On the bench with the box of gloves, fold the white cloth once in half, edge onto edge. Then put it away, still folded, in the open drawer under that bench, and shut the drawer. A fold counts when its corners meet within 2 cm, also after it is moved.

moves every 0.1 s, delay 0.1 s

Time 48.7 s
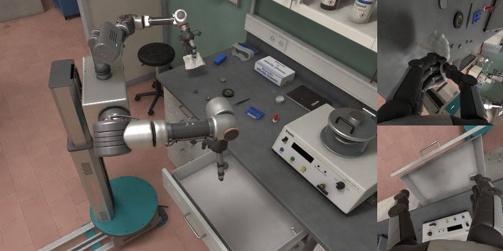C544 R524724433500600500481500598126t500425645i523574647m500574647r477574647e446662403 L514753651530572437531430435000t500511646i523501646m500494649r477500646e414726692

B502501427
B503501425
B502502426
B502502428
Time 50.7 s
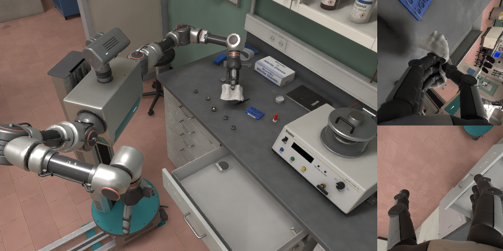C544 R461725386500600500530500595126t500426645i523573647m500573647r477573647e378662398 L560753579495572431495430428000t500511646i523501646m500494649r477500646e495726664

R501526517504487493500t500510499i500489499m500489499r500489499 L498500456500494500500
R502530519504485492500t500507499i500489499m500489499r500489499 L498500449500493500500
R502531521505485491500t500506500i500489500m500489500r500489500 L498500447499493499500
R502531521505484491500t500506500i500488500m500488500r500488500 L498500447499493499500e523496480
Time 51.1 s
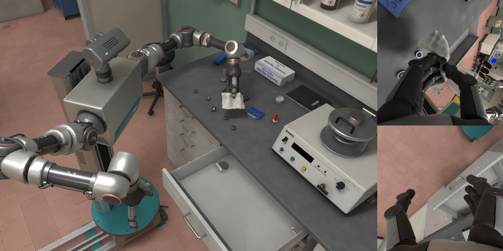C544 R462735393510599506512493599102t500438645i523557647m500557647r477557647e373671392 L559753561500572431501431428000t500511646i523501646m500494649r477500646e501726659

R502531521505484492500t500507500i500487500m500487500r500487500 L497500447500493500500e524492476
R502531521505484492500t500508500i500488500m500488500r500488500 L497500447500493500500
R503532520505484491500t500509499i500488500m500488500r500488500 L498501447500492500500
R503531521504485491500t500510499i500488500m500488500r500488500 L497501447499492500500
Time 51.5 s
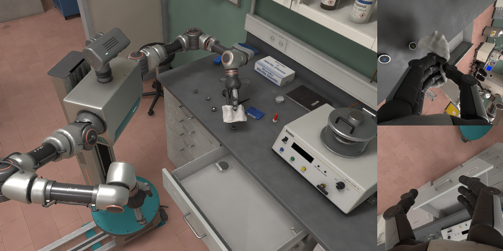C544 R463749403520597517487486598081t500445645i523543646m500543646r477543646e369687385 L558753537508572431509430429000t500511646i523501646m500494649r477500646e512724648

R503531521504485491500t500510500i500488500m500488500r500488500 L497500446499493499500
R502531521505484491500t500511500i500488500m500488500r500488500 L497500447500493499500
R502531521505484492500t500511500i500488500m500488500r500488500 L498500447500493500500
R503531521505484492500t500512500i500488500m500488500r500488500 L498500447500492500500e519484456
